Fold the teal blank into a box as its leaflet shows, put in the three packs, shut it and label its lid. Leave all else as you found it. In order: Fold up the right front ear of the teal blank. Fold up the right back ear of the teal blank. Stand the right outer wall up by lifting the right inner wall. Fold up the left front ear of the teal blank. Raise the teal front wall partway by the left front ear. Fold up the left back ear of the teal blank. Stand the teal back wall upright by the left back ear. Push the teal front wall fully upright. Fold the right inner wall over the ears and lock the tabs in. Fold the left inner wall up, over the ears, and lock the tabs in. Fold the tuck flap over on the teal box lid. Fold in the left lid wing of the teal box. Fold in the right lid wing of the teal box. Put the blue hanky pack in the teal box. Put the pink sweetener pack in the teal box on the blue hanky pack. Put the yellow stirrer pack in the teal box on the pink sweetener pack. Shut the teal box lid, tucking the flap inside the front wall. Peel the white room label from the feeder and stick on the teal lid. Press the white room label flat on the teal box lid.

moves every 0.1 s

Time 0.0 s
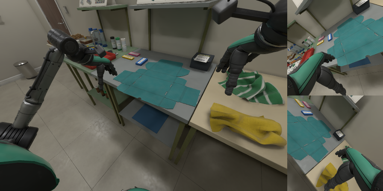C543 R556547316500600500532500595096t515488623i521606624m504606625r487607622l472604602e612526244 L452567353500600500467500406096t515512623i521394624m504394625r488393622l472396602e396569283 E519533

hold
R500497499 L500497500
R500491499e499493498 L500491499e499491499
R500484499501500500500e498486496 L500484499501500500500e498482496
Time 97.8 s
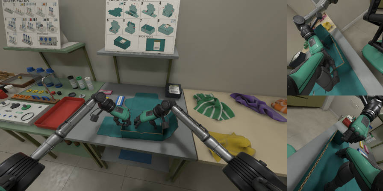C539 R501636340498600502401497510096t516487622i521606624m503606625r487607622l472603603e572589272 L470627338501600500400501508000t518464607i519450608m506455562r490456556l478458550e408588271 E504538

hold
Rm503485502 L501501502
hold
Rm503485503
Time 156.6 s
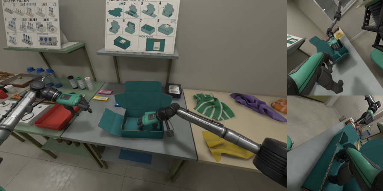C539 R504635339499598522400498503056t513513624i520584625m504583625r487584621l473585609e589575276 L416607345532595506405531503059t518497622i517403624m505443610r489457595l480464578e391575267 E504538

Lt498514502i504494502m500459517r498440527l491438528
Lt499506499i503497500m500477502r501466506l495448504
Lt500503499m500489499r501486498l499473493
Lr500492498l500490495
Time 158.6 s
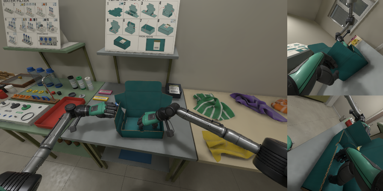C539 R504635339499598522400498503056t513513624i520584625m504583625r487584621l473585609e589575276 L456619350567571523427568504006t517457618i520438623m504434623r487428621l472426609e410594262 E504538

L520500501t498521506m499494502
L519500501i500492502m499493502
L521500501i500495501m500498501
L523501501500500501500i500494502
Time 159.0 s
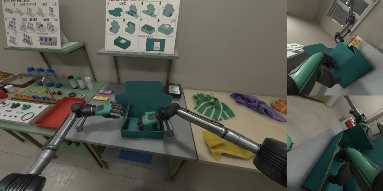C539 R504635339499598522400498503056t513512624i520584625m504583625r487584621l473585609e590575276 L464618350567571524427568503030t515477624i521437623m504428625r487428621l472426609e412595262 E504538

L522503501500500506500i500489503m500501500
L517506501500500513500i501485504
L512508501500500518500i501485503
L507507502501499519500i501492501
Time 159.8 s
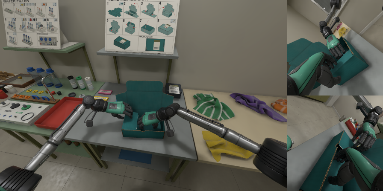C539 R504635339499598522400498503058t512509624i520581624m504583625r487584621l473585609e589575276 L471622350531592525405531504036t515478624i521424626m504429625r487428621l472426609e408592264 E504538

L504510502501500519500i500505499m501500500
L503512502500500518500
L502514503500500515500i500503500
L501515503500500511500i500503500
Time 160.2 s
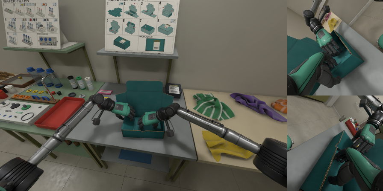C539 R504635339499598522400498503058t512510624i520581624m504583625r487584621l473585609e589575276 L472626350507596526400506505035t515478624i521427625m504428625r487428621l472426609e408589269 E504538

L500512502500500506500
L500508502i499503500
Li499503500
hold
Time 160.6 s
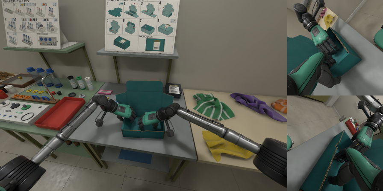C539 R504635339499598522400498503058t512509624i520581624m504583625r487584621l473585609e589575276 L472629350501597526400500504035t515478624i521428626m505428625r487428621l472426609e409589269 E504538

hold
hold
Lt500495500i501502500m499505500r500505500l501506500
L500502503501500500500i501501500
L498502503507500500500t500495500m500505500r500505500l500505500
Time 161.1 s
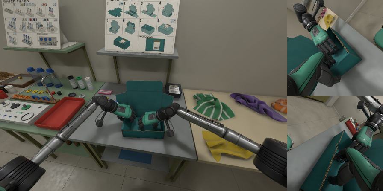C539 R504635339499598522400498503058t512510624i520581624m504583625r487584621l473585609e589575276 L472629350502596528400500505029t515474624i521429626m504431625r487432621l473431609e409589269 E504538

L497502501513500500500t500495500m500499500r500505500l500505500
L496501499515500499500t500496500r500505500l500505500
L495501499516500499500t500496500r500505500l500505500
L495501500517500499500t500496500r501500500l500505500
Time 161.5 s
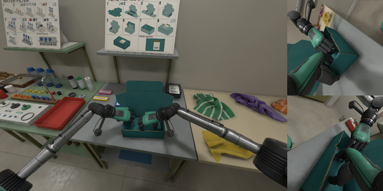C539 R504635339499598522400498503058t512510624i520581624m504583625r487584621l473585609e589575276 L471629350502587549400500505025t515469624i521428626m504430626r487435622l472437609e404591261 E504538

L496501500516500499500t500496500l500505500
L497501500514500499500t500496500r500500499l500505500
L497502501512500500500t500496500l500505500
L498502502508500500500t500496500l500505500
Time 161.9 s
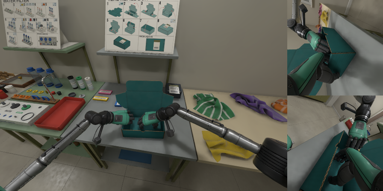C539 R504635339499598522400498503058t512510624i520581624m504583625r487584621l473585609e589575276 L470629350503576565400500505021t515464625i522427626m504430626r487435621l472443609e401592253 E504538

Ll501500500
Lt500494498i499506499m500503499l501490500
Lt501487495i499510498m500504499r500501500
L499501502t502481492i499514497m500506498r500502500
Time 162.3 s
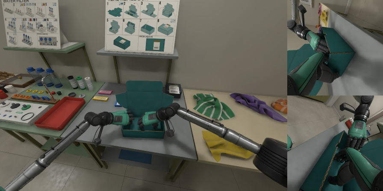C539 R504635339499598522400498503058t512509624i520581624m504583625r487584621l473585609e589575276 L470629350503575566400500505018t515462624i521427626m504431625r487435621l472435610e401592252 E504538

Lt503473487i499519495m501508497r501504499
L500500502t503473487m501508497r501504499
L500499502i500519495m501508498r501504499l500501499
L500498502r500504499
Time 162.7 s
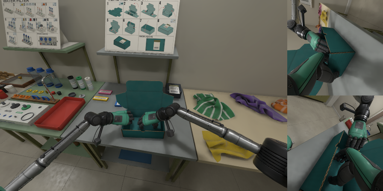C539 R504635339499598522400498503058t512509624i520581624m504583625r487584621l473585609e589575276 L470629350503575566400500505016t516461624i521428626m504432625r488436621l472434609e400592252 E504538

L500497502l500501500
hold
L500497501
L500496501
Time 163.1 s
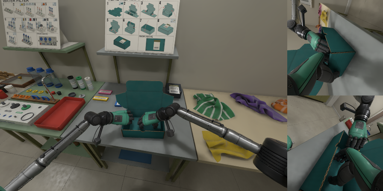C539 R504635339499598522400498503058t512509624i520581624m504583625r487584621l473585609e589575276 L470629350503575566400500505015t517461624i522430626m505433625r488437621l472435609e400592252 E504538

hold
Lt501473487m500507497r500504499l500501500
hold
Lt500473487l500501500
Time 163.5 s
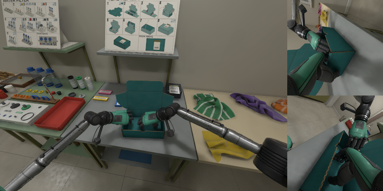C539 R504635339499598522400498503058t513509624i520580624m504583625r487584621l473585609e590575275 L470628350503575566400499505009t517459623i522435625m505436624r487438621l472436609e401592252 E504538

Li499512496m500505499r501504499
hold
Li499510497r501505499l500501500
Ll500502500
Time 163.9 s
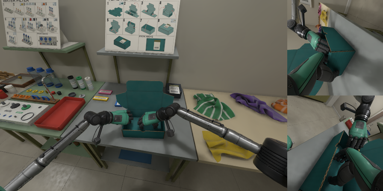C539 R504635339499598522400498503058t513509624i520580624m504583625r487584621l473585609e590575275 L470628350503575566400499505005t517458623i521438624m505437624r488438621l472437609e401592252 E504538

Lt499474487m500504499r500505498
L503498500t499475488
L503501501501500499500t499476488i499507498m500503499r500505498l500499500
L504505501504501499500t499477489i500506498
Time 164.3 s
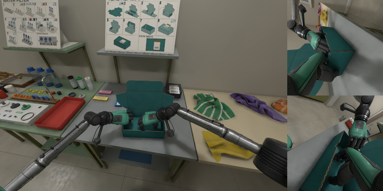C539 R504635339499598522400498503058t513509624i520580624m504583625r487584621l473585609e590575276 L470628350503575567400499505005t517458623i521438624m505438624r488439621l472438609e401592252 E504538

L503508500505501499500t499478489
L503510499506500499500t499478490i500505499m500502499
L503512499506500499500t500479490l500501500
L503513499506500500500
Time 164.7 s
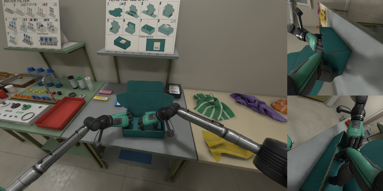C539 R504635340499597522400498503058t512509624i520580624m504583625r487584621l473585609e590576276 L470630350504566575400500505005t513457623i521438624m505437624r488438621l472437609e400592249 E504538

L503513500505500500500
L504514500503501500500l501500500
L503514500501501500500t505478490i499508497m500503499r500502499
Lt505478490
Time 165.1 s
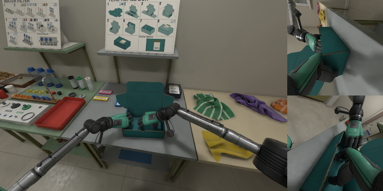C539 R504635340499597522400498503058t512509624i519580624m504583625r487584621l473585609e590576276 L470630351504564577400501505005t513458623i521439624m505438624r487438621l473437609e400592247 E504538

hold
hold
L503514500505501500500t504481492i500506498m500502499r500502500
L503515500508501500500t504483493i500505499
L503516500509501501500t504484494i500504499m500501500
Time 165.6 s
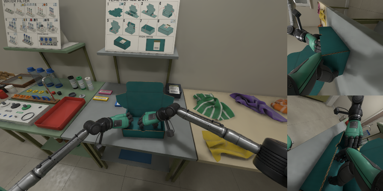C539 R504635340499597522400498503058t512509624i519580624m504583625r487584621l473585609e589576276 L470630351504562579400501504005t514458623i521439624m504438624r487438621l473437609e400593246 E504538

L503517499509502501500t503485494i500503499
hold
Lt501485494
hold
